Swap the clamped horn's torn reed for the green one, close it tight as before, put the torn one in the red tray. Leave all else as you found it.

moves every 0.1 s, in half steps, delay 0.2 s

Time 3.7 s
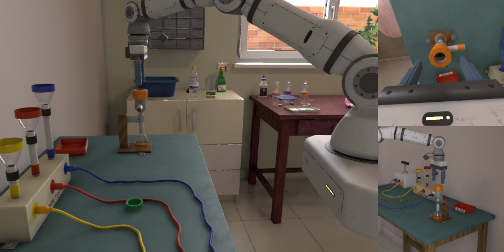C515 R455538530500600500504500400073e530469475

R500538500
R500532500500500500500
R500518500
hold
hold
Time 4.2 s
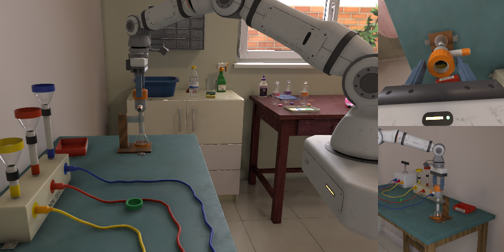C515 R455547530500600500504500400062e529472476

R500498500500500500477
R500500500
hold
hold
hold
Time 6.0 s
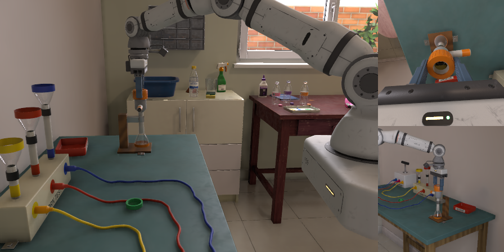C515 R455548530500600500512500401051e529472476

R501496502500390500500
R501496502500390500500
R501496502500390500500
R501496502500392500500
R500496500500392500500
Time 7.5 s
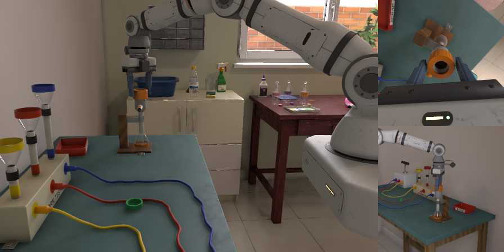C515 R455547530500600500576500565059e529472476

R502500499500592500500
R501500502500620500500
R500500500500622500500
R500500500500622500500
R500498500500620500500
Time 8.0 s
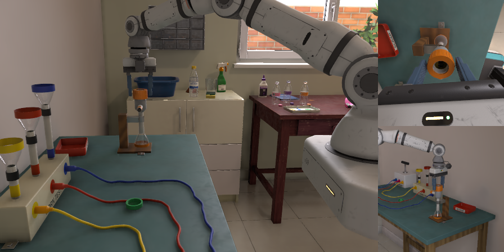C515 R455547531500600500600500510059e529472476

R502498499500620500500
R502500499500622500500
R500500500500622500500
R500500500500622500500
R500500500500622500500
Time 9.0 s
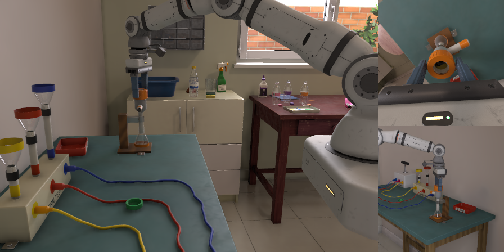C515 R455548530500600500459500409059e529472476

R502500499500622500500
R500500500500620500500
R500500500501620502500
R500500500501622502500
R500498500500622500500
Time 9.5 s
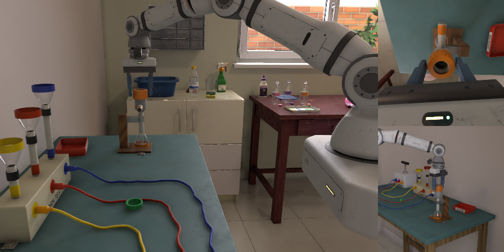C515 R455547530500600500401500490059e529472476

R500500500500622500500
R500500500500620500500
R502500499500622500500
R502498499500622500500
R500500500500622500500
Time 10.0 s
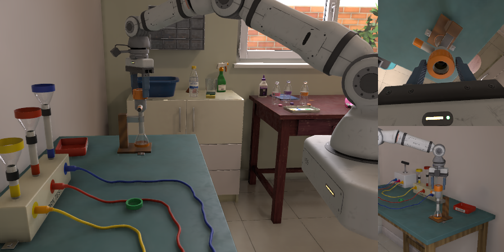C515 R455547530500600500441500581059e529472475

R500500500501620502500
R500500500501614502500
R500498500500574500500
R500498500500532500500
hold
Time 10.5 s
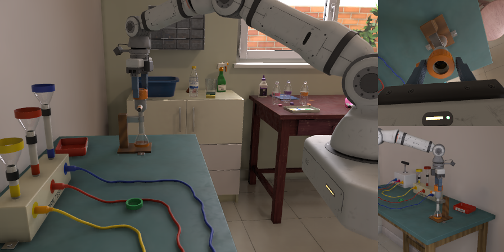C515 R455547530500600500537500593059e529472475

R502500499500500500480
hold
hold
hold
hold
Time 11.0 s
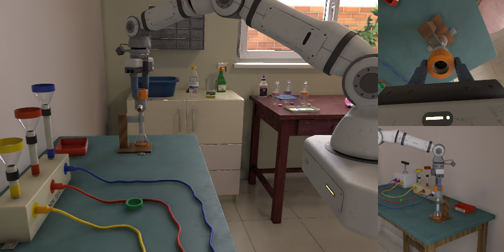C515 R455548530500600500543500590052e529472475

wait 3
R500498500500454500500
R500498500500406500500
R500498500500380500500
R500498500500380500500
R500498500500380500500
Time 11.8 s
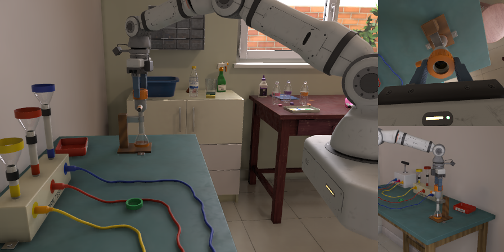C515 R455548530500600500514500599051e529472476

R500498500500378500500
R500498500500378500500
R500498500500378500500
R500498500500378500500
R501498497500378500500
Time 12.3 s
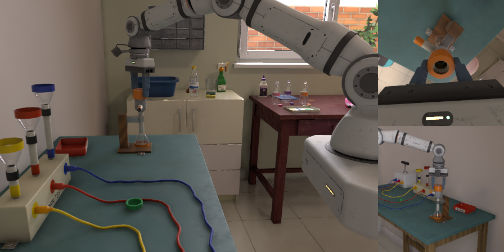C515 R455547531500600500422500562051e529472476

R501498497500380500500
R502498499500380500500
R502498499500378500500
R502498499500378500500
R502498499500378500500
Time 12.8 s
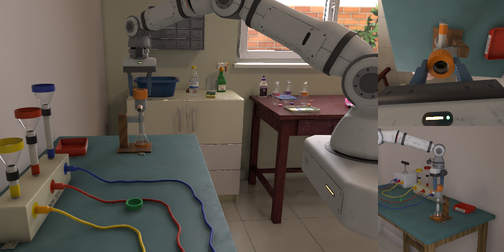C515 R455547531500600500407500464051e529472476

R502498499500378500500
R502498499500378500500
R504498499500380500500
R502498499500380500500
R503498501500378500500
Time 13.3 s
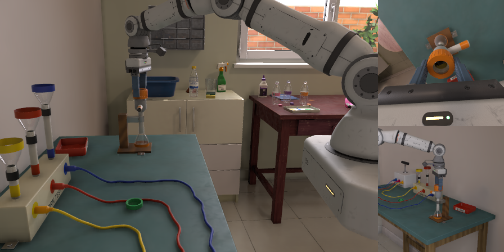C515 R455547530500600500485500401051e529472476

R503498501500378500500
R503498501500378500500
R503498501500378500500
R503498501500378500500
R503498501500380500500
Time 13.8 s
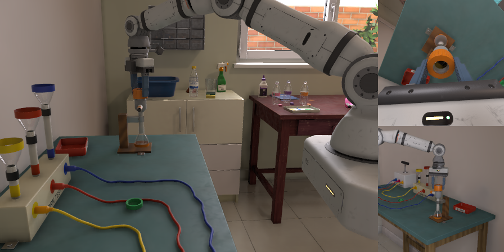C515 R455547530500600500571500430051e529472476

R503498501500380500500
R501498502500378500500
R501498502500386500510
R501498502500426500508
R501498502500468500500
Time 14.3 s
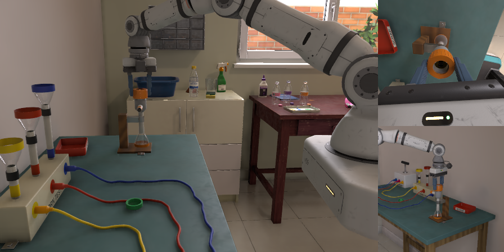C515 R455547530500600500596500526051e529472475

hold
hold
hold
hold
hold
R499502498
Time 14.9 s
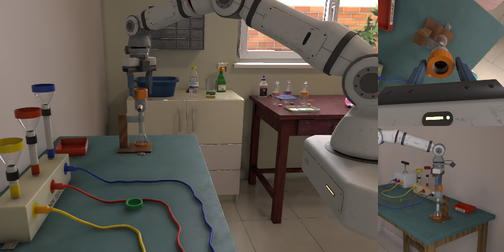C515 R455547530500600500576500565059e529472476

hold
hold
hold
R500498500500546500500
R500498500500594500500
R500500500500620500500
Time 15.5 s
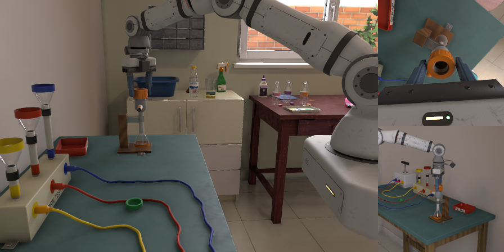C515 R455547530500600500577500564059e529472475

R502500499500620500500
R502500499500620500500
R500498500500622500500
R500500500500622500500
R500500500500622500500
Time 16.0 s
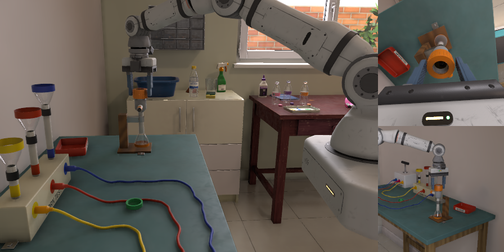C515 R455547530500600500595500469059e529472475

R500500500500622500500
R500498500500622500500
R500500500500620500500
R502500499500620500500
R502500499500622500500
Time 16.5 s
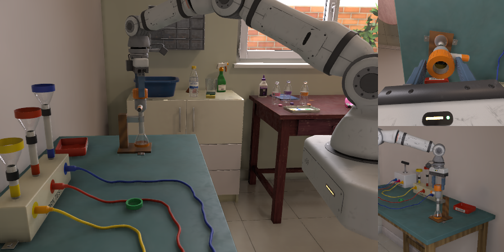C515 R455547530500600500520500402059e529472475

R500498500500622500500
R500498500500622500500
R500500500500620500500
R500500500500620500500
R501500502500622500500
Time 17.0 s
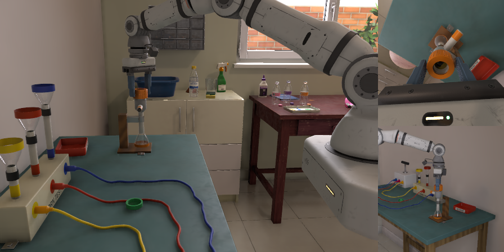C515 R455547530500600500425500434059e529472475

R501500502501622502500
R500498500501622502500
R502498499501620502500
R502500499500622500500
R500500500500622500500
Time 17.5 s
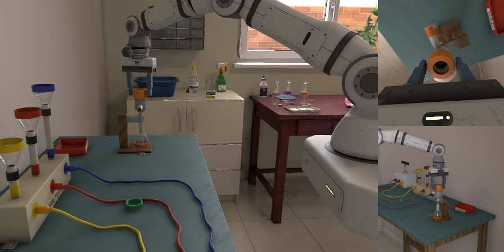C515 R455547530500600500405500531059e529472475

R500498500498622501500
R500500500500620500500
R500500500500620500500
R499500498500622500500
R500498500501614502500
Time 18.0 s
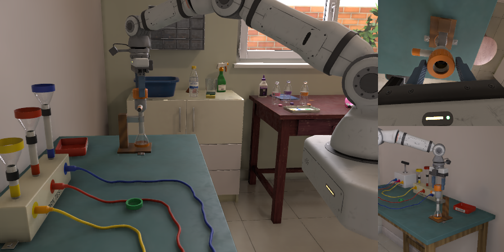C515 R455547530500600500479500598059e529472476

R501498502501574502500
R500500500500532500500
hold
R500500500500500500480
hold
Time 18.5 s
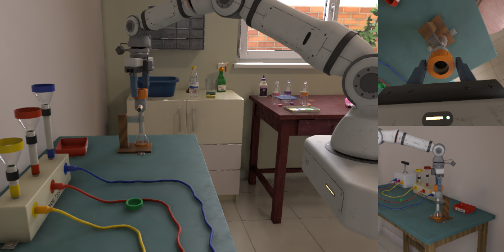C515 R455547530500600500543500590059e529472476

R502498499
hold
hold
hold
R502500499500454500500
R502500499500406500500
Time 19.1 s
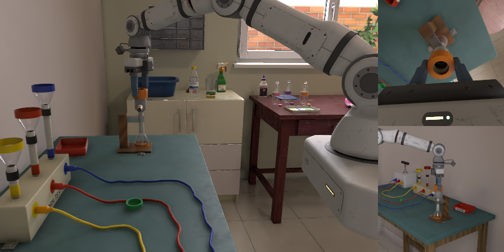C515 R455547530500600500543500590050e529471475

R502500499500380500500
R502500499502378499500
R502500499502378499500
R502500499502378499500
R502500499502378499500
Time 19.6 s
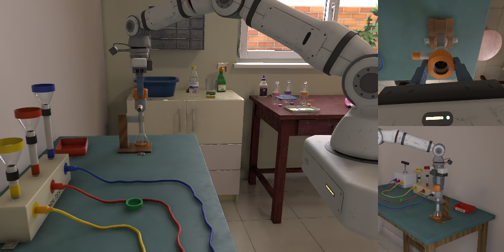C515 R455547530500600500474500596050e529472476

R502500499502376499500
R502500499502376499500
R502500499500378500500
R502500499500378500500
R502500499500378500500
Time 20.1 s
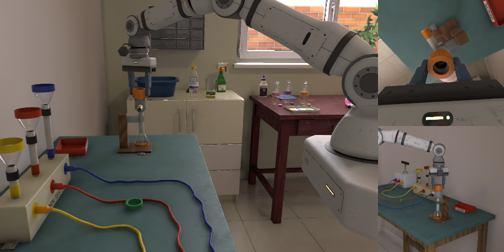C515 R455547530500600500403500525050e529472475

R500500500500378500500
R500500500500378500500
R500500500500378500500
R500500500500378500500
R500500500500378500500
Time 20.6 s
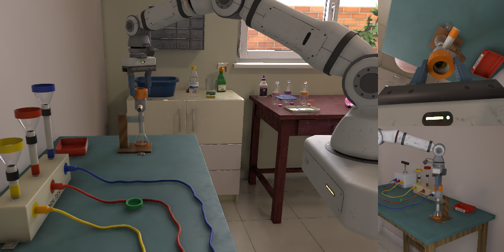C515 R455547530500600500430500429050e529472476

R500500500500378500500
R500500500500378500500
R500500500500378500500
R500500500500378500500
R500500500501378502500
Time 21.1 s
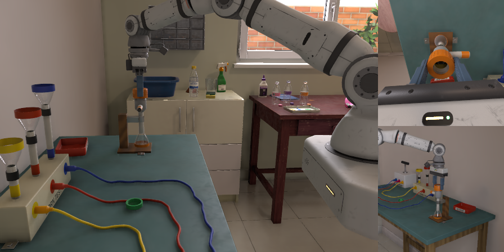C515 R455547530500600499516499401050e529472476

R500500500500378500500
R502500499500378500500
R500500500501380502500
R502500499500380500500
R502500499500378500500
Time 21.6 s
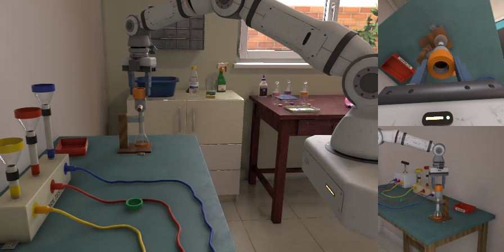C515 R455547530500600500597500475050e529472476

R502498499500386500510
R502500499500424500509
hold
R500500500
hold
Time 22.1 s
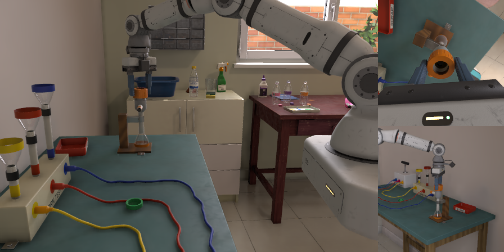C515 R455547530500600500578500563058e529471475

hold
hold
R500498500500546500500
R500498500500590500500
R500500500500616500500
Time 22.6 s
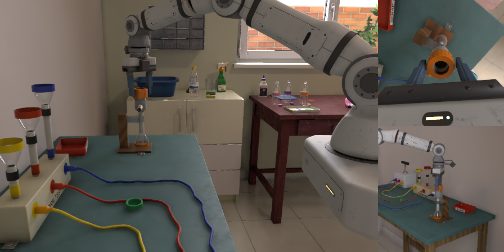C515 R455547530500600500577500564059e529472475

R500500500500618500500
R500500500500620500500
R500498500500618500500
R500498500500618500500
R500498500500618500500
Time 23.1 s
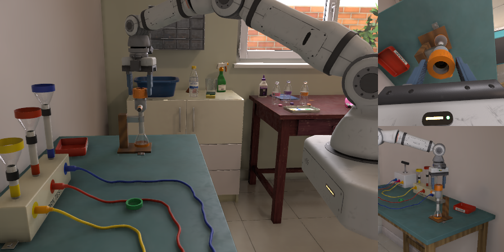C515 R455547530500600500596500470059e529472476

R500500500500620500500
R502500499500620500500
R502500499500618500500
R500498500500618500500
R500500500500618500500
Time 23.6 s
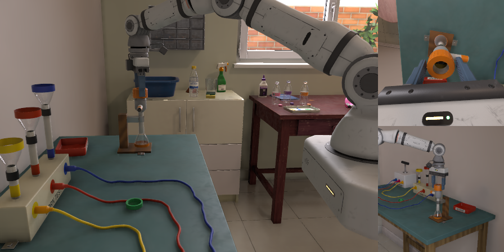C515 R455547530500600500534500406059e529472476

R500500500500618500500
R500500500500618500500
R500498500500620500500
R500500500500620500500
R500500500500618500500
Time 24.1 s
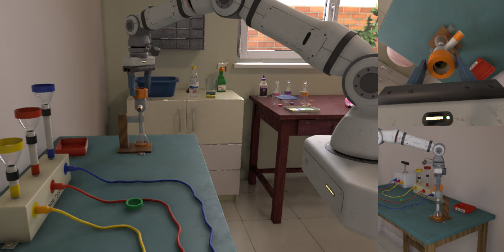C515 R455547530500600500430500428059e529472475

R500500500500618500500
R500500500500618500500
R502498499500618500500
R502498499501618502500
R500498500501620502500
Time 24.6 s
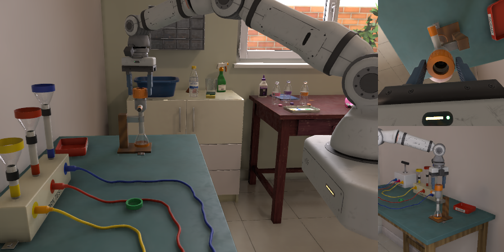C515 R455547530500600500402500522059e529472476

R500500500500620500500
R500502500500618500500
R500500500500618500500
R500498500500618500500
R500500500500612500500
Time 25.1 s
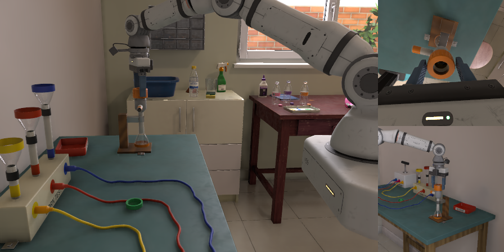C515 R455547530500600500459500591059e529472475

R500500500500574500500
hold
hold
R500500500500500500480
hold
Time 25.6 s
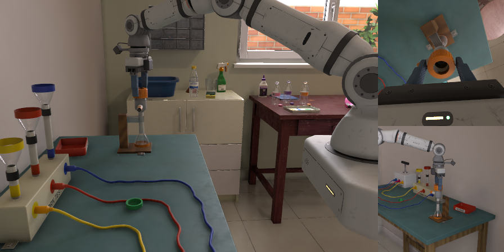C515 R455547530500600500531500595059e529472475

hold
hold
hold
hold
R502500499500454500500
R502500499500408500500
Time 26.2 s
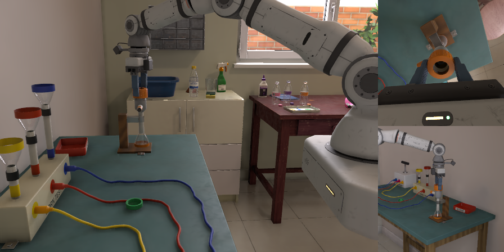C515 R455547530500600500531500595051e529472475

R502498499500384500500
R502498499500382500500
R502498499500382500500
R500498500500382500500
R500498500500382500500
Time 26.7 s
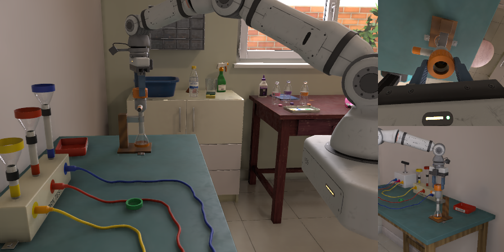C515 R455547530500600500453500588051e529472475

R500498500500380500500
R500498500500380500500
R500498500500382500500
R500496500500382500500
R500496500500382500500
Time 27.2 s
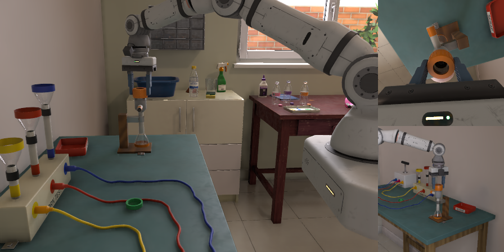C515 R455546530500600500400500506051e529472475

R500496500500380500500
R500496500500380500500
R500496500500380500500
R500496500500382500500
R500496500500382500500
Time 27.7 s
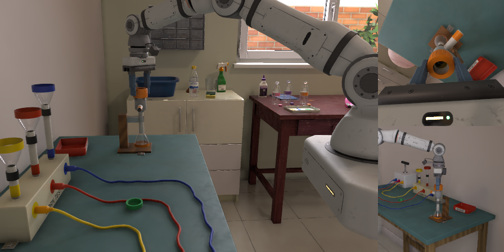C515 R455546530500600500443500418051e529472475

R500496500500382500500
R500496500500382500500
R500496500500382500500
R500494500500380500500
R500494500500380500500
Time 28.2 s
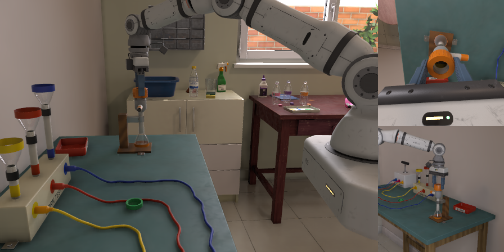C515 R455546530500600499540499408051e529472476

R500494500500380500500
R500494500500382500500
R500494500500382500500
R500494500500382500500
R500494500500380500500
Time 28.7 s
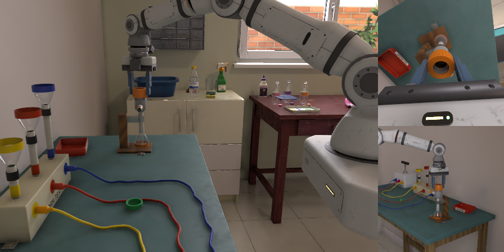C515 R455546530500600500599500487051e529472476

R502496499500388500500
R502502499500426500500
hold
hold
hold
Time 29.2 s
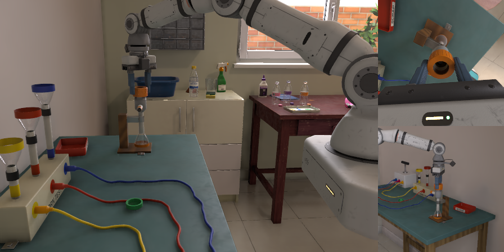C515 R455545530500600500576500565051e529471475

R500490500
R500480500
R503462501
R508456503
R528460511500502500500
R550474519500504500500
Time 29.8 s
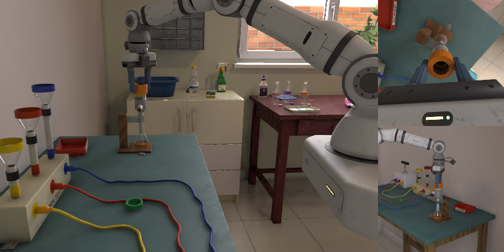C515 R455542530500600500576500565051e530471475

R576488531500508500500
R594502537500510500500
R594528537500510500500
R581556531500510500500
R558584523499512498500
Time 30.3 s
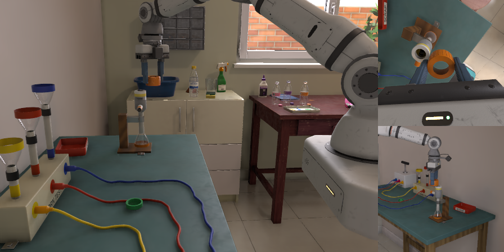C515 R469537536500600500579500561051e538461476

R538600515499512498500
R521610509500510500500
R513610506501510502500
R508612503500510500500
R505610502500510500500
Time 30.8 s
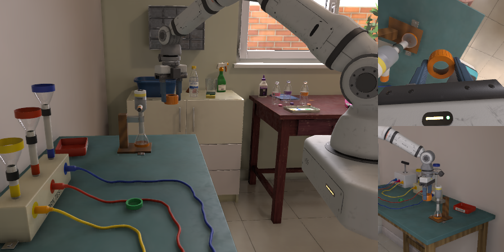C515 R482557542500600500584500554051e543461481

R503610501
R503604501503504501500
R503586501
R500566500
R500542500500500500500
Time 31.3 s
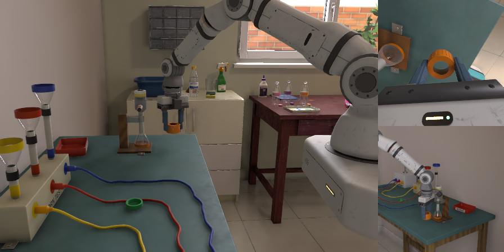C515 R484585543500600500588500548051e538474487

R500526500
R500512500
hold
hold
R500500500500500500513
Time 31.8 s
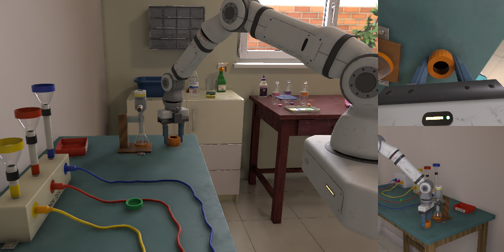C515 R484595543500600500588500547051e536480489

hold
hold
hold
hold
hold
R500496500
